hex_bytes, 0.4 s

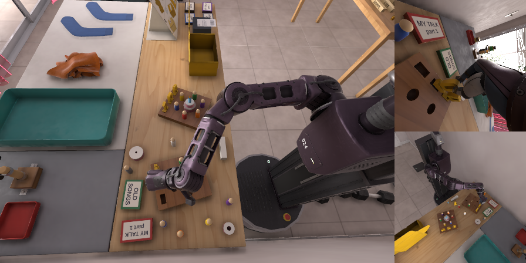R -113 676 164, -12 90 42, -96 0 -28, 1, tips 13 30 104, 13 49 105, 6 38 53, -9 35 47, -18 35 43. Camera 775, 4 88 47, 100 -4 0

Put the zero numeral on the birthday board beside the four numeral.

8107FA814800800800FFF800800800800800800800800800800800800800800800
